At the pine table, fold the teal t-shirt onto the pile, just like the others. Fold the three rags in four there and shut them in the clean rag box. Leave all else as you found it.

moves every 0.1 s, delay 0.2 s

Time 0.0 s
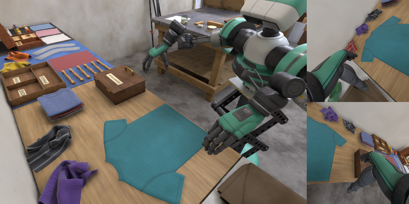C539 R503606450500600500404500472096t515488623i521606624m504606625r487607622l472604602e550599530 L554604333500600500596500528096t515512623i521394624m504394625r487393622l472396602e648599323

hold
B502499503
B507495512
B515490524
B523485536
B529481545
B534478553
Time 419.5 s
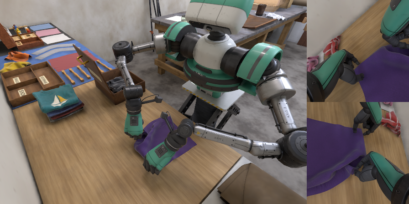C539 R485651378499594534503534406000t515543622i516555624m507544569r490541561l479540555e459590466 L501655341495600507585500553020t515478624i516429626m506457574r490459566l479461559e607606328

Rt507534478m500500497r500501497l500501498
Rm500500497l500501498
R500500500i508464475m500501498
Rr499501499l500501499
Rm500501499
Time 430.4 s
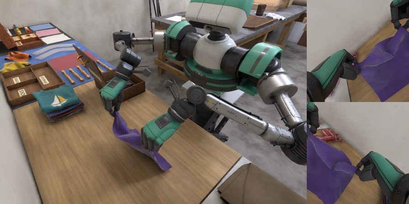C539 R463611371495599484439485422000t513546621i517553624m507545563r490543556l478542551e457580481 L497614334484599497584516551000t515457622i517445623m507455563r490457556l478458551e605594324

R496479500498500502500 L498478497498500502500
R495479500e500490500 L498479497498500502500
R495480500499500502500 L498478497498500502500
R495479501498500502500 L498478497499499502500e496490498
R496479501498500502500 L498478497499499502500
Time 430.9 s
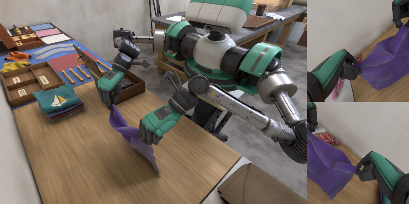C539 R461601371492598482439481423000t513546621i517553624m507545563r490543556l478542551e457577481 L496604332481598494584519551000t515457622i517445623m507455563r490457556l478458551e603591323

R495479501 L499479497498500502500
R496480500499500502500 L499479497498500502500
R496480500498500502500 L498480497499500502500
R497484500 L498483498499500502500
R497489501499500501500 L499488499
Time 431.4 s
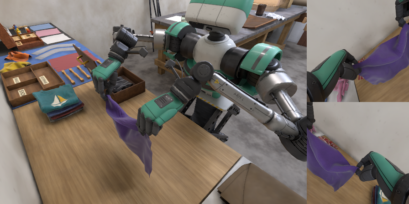C539 R459591371489597479440477423000t513546621i517553624m507545563r490543556l478542551e457574481 L495592331478597491583524551000t515457622i517445623m507455563r490457556l478458551e600587323

R499494500 L500494500
L500498500
hold
hold
hold
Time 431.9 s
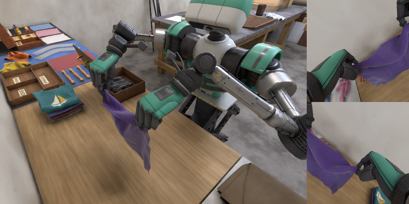C539 R457586371488597478441475424000t513546621i517553624m507545563r490543556l478542551e457572481 L495587330476597490582526551000t515457622i517445623m507455563r490457556l478458551e599585323

hold
hold
hold
hold
hold
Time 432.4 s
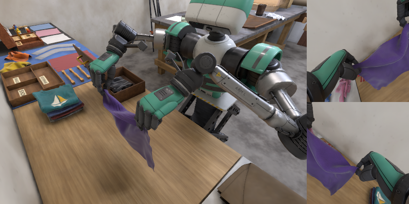C539 R457586371487597478441475424000t513546621i517553624m507545563r490543556l478542551e457572481 L495587330476597490582526551000t515457622i517445623m507455563r490457556l478458551e599585323

hold
hold
hold
hold
hold
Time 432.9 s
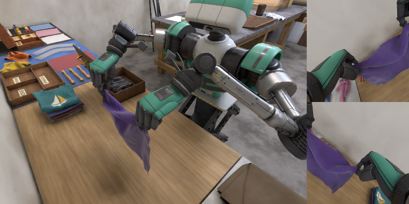C539 R457586371487597478441475424000t513546621i517553624m507545563r490543556l478542551e457572481 L495587330476597490582526551000t515457622i517445623m507455563r490457556l478458551e599585322

hold
hold
hold
hold
hold
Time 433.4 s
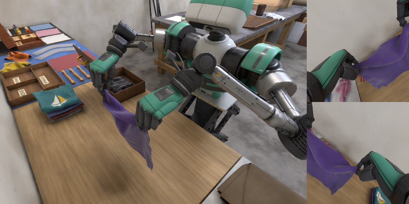C539 R457586371487597478441475424000t513546621i517553624m507545563r490543556l478542551e457572481 L495587330476597490582526551000t515457622i517445623m507455563r490457556l478458551e599585322

hold
hold
hold
hold
hold
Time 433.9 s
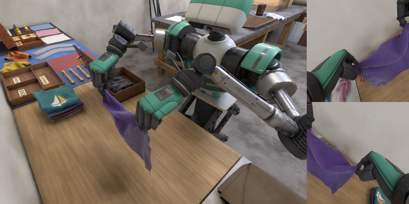C539 R457586371487597478441475424000t513546621i517553624m507545563r490543556l478542551e457572481 L495587330476597490582526551000t515457622i517445623m507455563r490457556l478458551e599585322

hold
hold
R501505503501500499500 L502505500500500499500
R501511505502500498500e500501506 L505512500501500498500
R504517507503500497500e500503508 L508518502503500497500
R507520509503501496500e500505508 L510521505503500496500
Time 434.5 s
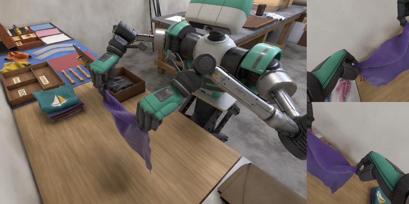C539 R458587372488597479440476423000t513546621i517553624m507545563r490543556l478542551e457573481 L495589330477597491583525550000t515457622i517445623m507455563r490457556l478458551e599586323

R511520510503501496500 L512521509503500496500
R513520512503500496500 L514520511503500496500
R515518514503500497500 L516518513503500497500
R517518515503500497500 L518518515503500497500
R518518515503500497500 L518518515503500496500
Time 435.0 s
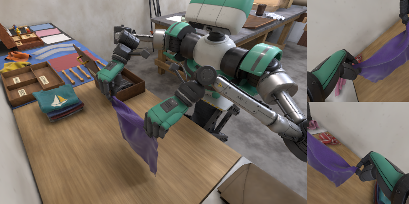C539 R462598377495599484439484423000t513546621i517553624m507545563r490543556l478542551e458575485 L501600334483598496584516552000t515457622i517445623m507455563r490457556l478458551e604589323

R517518514503500496500 L517518514503500496500
R516519513503500496500 L516519513503500496500
R515520513504500496500 L515519512503500496500e513500501
R515519513504500496500 L515519512503500496500
R515519512504500496500 L515519512504500496500
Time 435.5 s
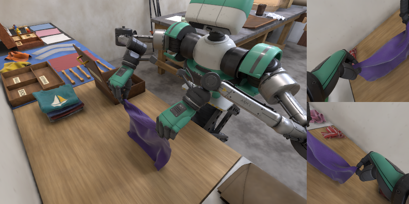C539 R471608385501599489438492422000t513546621i517554624m507545563r490543556l478542551e458578490 L510610342489599501585508553000t516456622i517445623m507455563r490457556l478458551e611591323

R515520512503500496500 L514521513504500496500
R514520512503500496500 L514521512504500496500
R514520512504500496500 L514520512503500495500
R514520512504500496500 L514520511503501495500
R511517509503500496500e501501505 L511517509503501496500i508537476
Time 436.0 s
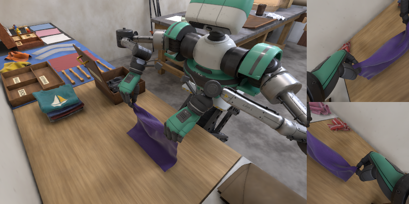C539 R479619392508600495438501422000t513547621i517554624m507545563r490543556l478542551e459581494 L518621349496600508585499553000t516456622i517445623m507455563r490457556l478458551e617592325

R508512507502500497500 L508511507502500498500
R504506504 L504505504
L502502501
hold
hold
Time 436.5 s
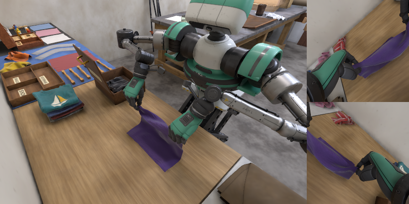C539 R484625396512599499438507422000t513547621i517554624m507545563r490543556l478542551e459583496 L522627353501599511585494552000t516456622i517445624m507455563r490457556l478458551e620594325

hold
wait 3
R496502496502500498500 L496502497502500498500
R492505492503500496500 L492506495504500496500
R487509489505500494500 L488511491506500494500
R484513487506500493500 L486514489507500492500
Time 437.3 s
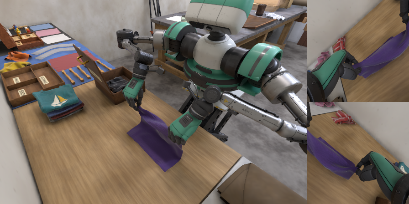C539 R483626395514599501438510422000t513547621i517554624m507545563r490543556l478542551e459583495 L522628352502599513585491552000t516456622i517445624m507455563r490457556l478458551e619594325

R483515486507500492500 L486516488507500491500
R484516486507500492500 L487517489507500492500
R485518488507501492500i508463474 L488518490507500492500
R487520490506501492500 L490520491506500492500
R488522491505500493500 L492521493505500493500
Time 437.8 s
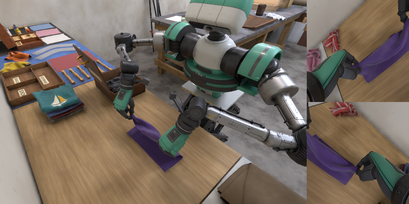C539 R475633388527595513441527424000t513547621i517554624m507545563r490543556l478542551e458585486 L515636347516595526582472549000t516455621i517444624m507455563r490457556l478458551e610598325

R490523492505500494500 L494522495505499495500
R495524496504500496500 L496522497504499496500
R498523499502500498500e501506495 L499522499502500497500e497504502
R501520501e501504499 L501518502
R502513502500500500500 L503512502
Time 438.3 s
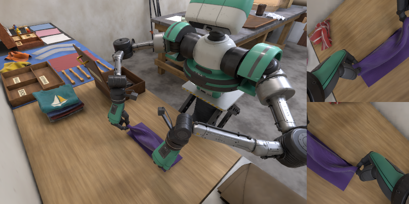C539 R471646384538590522445541428000t512547621i517554624m507545563r490543556l478542551e458590478 L512648344526590536578458546000t516455621i517444624m507455563r490457556l478458551e603603326

R502507502 L503506502
R501502501
hold
L500500500
R500498500 L500499500
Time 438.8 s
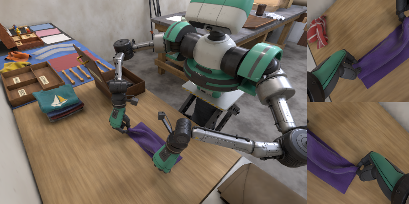C539 R471651385538590523445542428000t512547621i517554624m507545563r490543556l478542551e458592478 L513652345527590535578458546000t516455621i517444624m507455563r490457556l478458551e604603326

R500494500 L500495500
R501488500499500501500 L501489501499500501500
R502481501498500502500 L502484501498500503500
R503476503497500503500 L503480502498500503500
R504475504497500503500 L504479503498500503500
R506476505498500503500 L504479503497500503500
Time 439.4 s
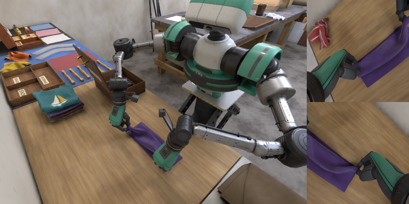C539 R472646385537591521444540427000t512547621i517554624m507545563r490543556l478542551e458590479 L513649345525591534579461547000t516455621i517444624m507455563r490457556l478458551e605602326

R507478505498500503500 L505481504497500503500
R508479506498500503500 L506482505498500503500
R511480509497500503500 L508482507498500503500
R514480512497500503500 L511482509497500503500
R516481514497500504500e501490513 L514484511497500503500
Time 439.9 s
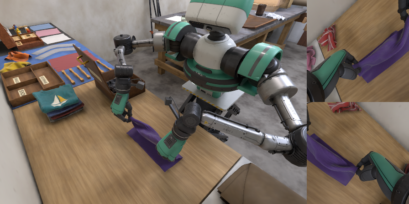C539 R474634387531594516442533425000t512547621i517554624m507545563r490543556l478542551e458586484 L515638347520593530581468549000t516455621i517444624m507455563r490457556l478458551e608599325

R517484514498500503500 L515487512497500503500
R517490514498500502500 L515492512498500502500
R517496514499500502500 L515496513499500502500
R517502515 L515502514
R518506514500500500500 L516505513e513496502
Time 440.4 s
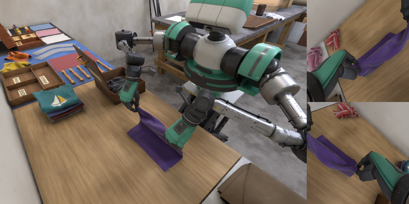C539 R482626394526596511440525424000t512547621i517554624m507545563r490543556l478542551e458582491 L522631352514596524582475551000t516455621i517444624m507455563r490457556l478458551e614596325

R515507512 L514507511e511497502
R511507509 L511506509e509497501
R506504505 L506504505
hold
hold
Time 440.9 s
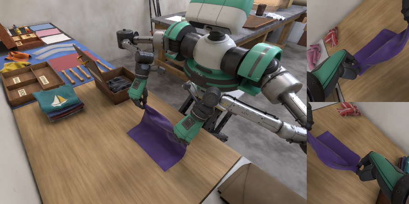C539 R490628401525596510440524424000t512547621i517554624m507545563r490543556l478542551e459583496 L529633359513596524583476551000t516455621i517444624m507455563r490457556l478458551e621595326

hold
R497500497498500502500 L497500498
R493501495496500505500 L493500495500500499500
R488502492494500507500 L490501491
R486503490493500509500 L488501489501501498500
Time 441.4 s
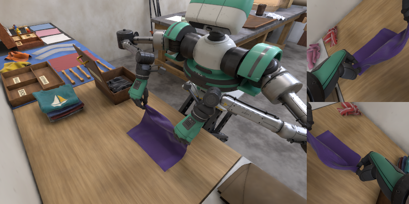C539 R490629401524597510440523423000t512547621i517554624m507545563r490543556l478542551e459583496 L529634359513596524583476551000t516455621i517444624m507455563r490457556l478458551e621595326

R486504489492500510500 L487502489502501498500
R487505489491500511500 L486503489502500498500
R487507489491500511500 L487505489501500498500
R487509490492500510500 L488507489502500497500
R487510490492500510500t509534478 L488509490502500497500
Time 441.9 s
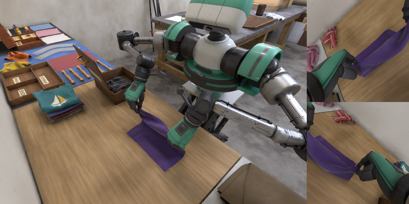C539 R483631395509600496438502422000t512547621i517554624m507545563r490543556l478542551e460585497 L523635353517595527582471549000t516455621i517444624m507455563r490457556l478458551e615597325

R488511490491500510500e502507501 L488511490502500497500
R489513491491500510500e502507502 L488512490502500497500
R489514492491500511500e502509502 L489513491503499497500
R490515493491500511500 L490515492503499497500
R491517493491500510500 L491517493502500498500
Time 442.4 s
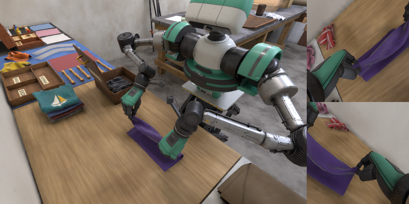C539 R476636389491598481440479423000t512547621i517554624m507545563r490543556l478542551e460589497 L517640348523592531580465548000t516455621i517444624m507455563r490457556l478458551e608599325

R493519494491500510500 L493518494501500498500
R495521496492500510500 L495518495501500499500
R496518497493500508500 L497516497501500499500
R497514498495500506500 L499512499
R499507499 L500506500
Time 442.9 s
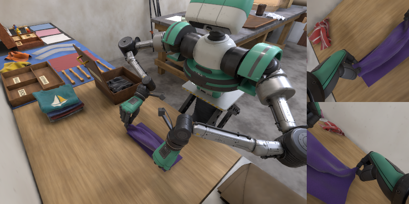C539 R471646385474590466445457428000t512547621i517554624m507545563r490543556l478542551e462597498 L513649344526590535579459546000t516455621i517444624m507455563r490457556l478458551e604603326

R500502500 L500502500
hold
hold
R499499500500500501500 L499498499
R497498499 L498496497
R496498498 L496496495
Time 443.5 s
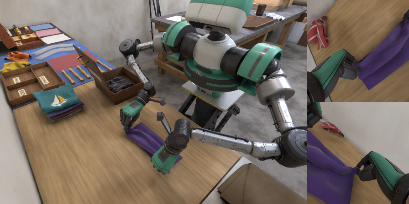C539 R470649384470587461448451430000t512547621i517554624m507545563r490543556l478542551e463600497 L512652344527590535578458546000t516455621i517444624m507455563r490457556l478458551e603604326

R495499497499501500500 L495497494
R496501497 L494499494
R496502497500500500500 L494502495
R497503498 L496504496
R498503499 L497504497
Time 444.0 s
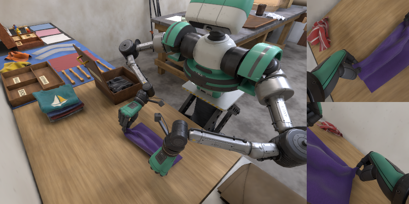C539 R468649383469587461448450431000t512547621i517554624m507545563r490543556l478542551e463600497 L510651341527590535578458546000t516455621i517444624m507455563r490457556l478458551e601604326

R499502500
hold
hold
R501500501t509533479i508464475 Lt505466479
Rt507524487i506472484m500500502r500499502l501499501 Lt504475487i506530484m500500502r500501502l500501501
R501500501t504504498i501490496m500499504r500499503l501498505 L501500501t501495498i502511496m500501507r500501503l501501503
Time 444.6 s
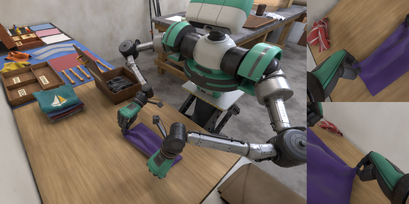C539 R467650382469587461448450431000t512547621i517554624m507545563r490543556l478542551e463600496 L509653340527590535578458546000t516455621i517444624m507455563r490457556l478458551e600604327

R501500502t503490503i499504501m500497508r500498508 Lt499510503i499497501r500502508l501503506
Rt503483503i498510501m499499508r500499505 L501499500t499515503i498492501m499500508r500502507l501502507
R500499502t504487503i499508502l500500502 Li498494501
R500499502t502488501i499510501m500501503r500500502l500500502 L500498500t500510500i499493500m500501503r500500502
R498499504t500497500i499503500m500500502 L498497499500500501500t501502500i500499500m500500502r500500502
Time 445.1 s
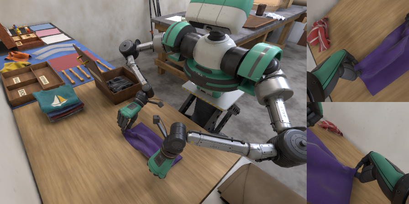C539 R468651383469587461448450431002t515534624i516560625m506543572r490541563l479540556e463600497 L509653340527590535578458546004t515466624i515439625m506456572r490460564l479461558e600604327

R491497511501500499500t499496500i499504500r500500502l500500502 L491493492499500503500t501504500i500495500m500500501
R486494517502499498500t499499500i500502500r500500502 L485489485497500504500t500502500i500497500
R489489512504497496500t500497500i500504500l500499501e501480517 L486484483495500506500t500504500i500495500
R496484504507494495500t500499500i500502500 L492481483493500508500t500502500i500498500
R501478499510492494500t500497500i500503500 L499477481492500509500t500503500i500497500
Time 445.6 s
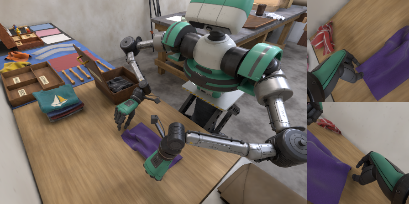C539 R463649388471588463448453429013t515527624i515566625m506543574r490540566l478540559e464597502 L505649336523592532580463547014t515474624i515433625m506456574r490460566l479461559e598604327

R504475498510491494500 L503475481493500509500e516488495
R505475497507492495500i500502500 L505476485494500507500t500502500i500497500
R505480497505495496500 L505482490496500505500
R503489498503497498500 L503490494498500503500t500501500
R501496499 L501496498
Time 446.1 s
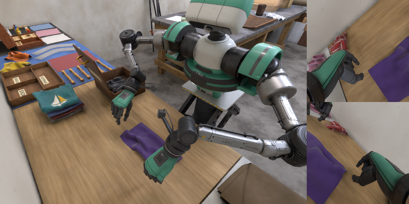C539 R465638388483595473455468416018t515524624i515570625m506543574r490540566l478539559e463588505 L504637327510597520584481551019t515477624i516429625m506456574r490460566l479461559e604599325

hold
hold
R502500498501502498500 L499502506499500501500
R504501494503504496500t500499500i499501500 L498504511498500502500
R505502490505505494500 L497507516498500503500
R506504489505507492500t500498500i500502500 L496510520497499503500
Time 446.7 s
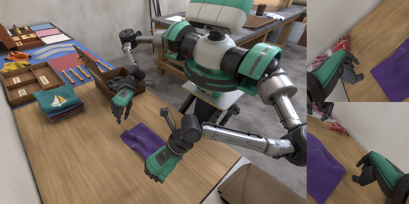C539 R466636387485596476455472415018t515524624i515570625m506543574r490540566l478539559e462586503 L505636326507598519584484551020t515477624i516428625m506456574r490460566l479461559e606598325

R507506490506508491500 L496513520497499504500
R506509491506508491500e494499477 L497515518497500504500
R504511492505506492500 L498517515497500503500
R503513494505505493500 L499518512497500503500
R502518496505503494500 L499520509
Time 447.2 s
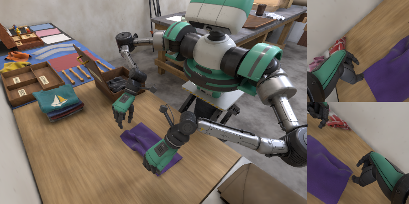C539 R469639382497599487442487420021t515522624i515572625m506543574r490540566l478539559e459587492 L502642335502599513585492553020t515477624i516428625m506456574r490460566l479461559e606601326

R502522497504501495500i500499500 L500521507499500502500
R501520498502500497500 L500516504
R500513500501500499500 L501509501
R501506500
Rt500501500 L500501500
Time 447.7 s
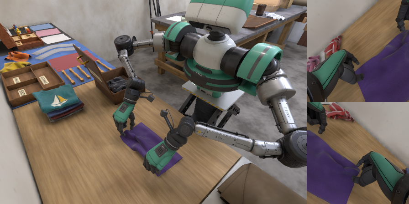C539 R471649380507600494437500422020t515522624i515571625m506543574r490540566l478539559e458590485 L502652340498599510585496553020t515477624i516428625m506456574r490460566l479461559e607606327

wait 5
R500499500
hold
hold
hold
R500500500t500503500i500497500 L499500499
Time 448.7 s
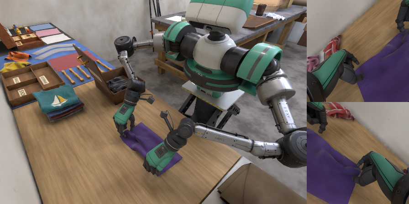C539 R471650380507600495438500422020t515523624i515571625m506543574r490540566l478539559e458590485 L501653340498599510585496553020t515477624i516428625m506456574r490460566l479461559e607606328

R500502500t501509498i501491498m500500498r500500498l501500499 L498500498
R500503500t500501500i499499500m500501500r500499500l501500500 L497500497
R500503500500499499500t501509498i501491498m500500499r500500499l500500499 L496501497
Rt499498501i499501501m500500501r500500501l500500501 L497501498
Rt500502500i500497500 L499501499
R501500500t501516495i502484494m500500499r500500499l500500499
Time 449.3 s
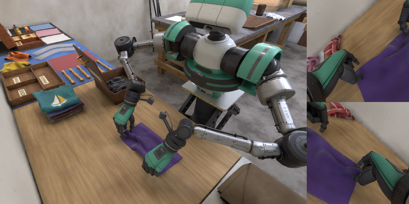C539 R471651380507600495438500422011t515528624i516566625m506544573r490540565l479539559e458591485 L500653338498599510585496553020t515477624i516428625m506456574r490460566l479461559e606607328

Rt500502500i500497500m500500501r499500500l501500500 L501501500
Rt499499502i499501502l500500501
Rt500500501i500501501m500500501l500500501 L500501501
Rt503522492i504479491m500500497r500501498l500500498
Rt500500501i500501501m500501500r501500500l501500500
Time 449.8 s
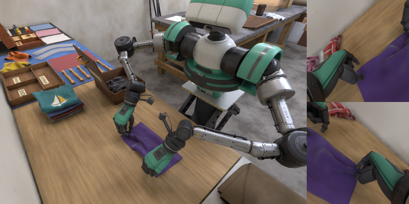C539 R471652380507600495438500421002t515534623i516559625m506543574r490540566l479539559e458591485 L500654338498599510585496553020t515477624i516428625m506456574r490460566l479461559e606607328

Rt500506498i500495498m500500499r501500499l501500499
Rt502520491i502482491m500500498r500500497l500501498 L500500500
Rt504531484i505470483m500500497l500500497
Rt505535480i507467479m500500497r500500497l501500498
Rt506537478i508465477m500500497r500500497l501501498 L500500500
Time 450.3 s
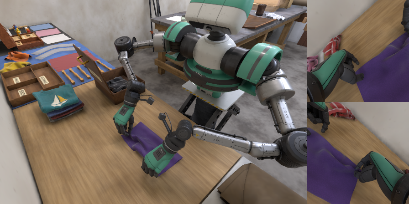C539 R471652380507600495438500421000t515540623i517554623m506544572r490540564l479539558e458591485 L500654338498599510585496553020t515477624i516428625m506456574r490460566l479461559e606607328

Rt506538477i508464476m500500497l501501498
Rm500500497r500500497l500500498
Rt506538476i508463475m500500497l500500498
Rm500500497r500501497l500500498
Rm500500497l500501498
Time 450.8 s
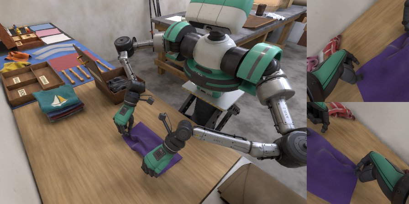C539 R471652380507600495438500421000t516541623i517554624m506544567r490540560l479540554e458591485 L500654338498599510585496553020t515477624i516428625m506456574r490460566l479461559e606607328

hold
Rm500501498r499501499l500501499
L500501500
Rr500502499 L500502500
L500503501
L500503501
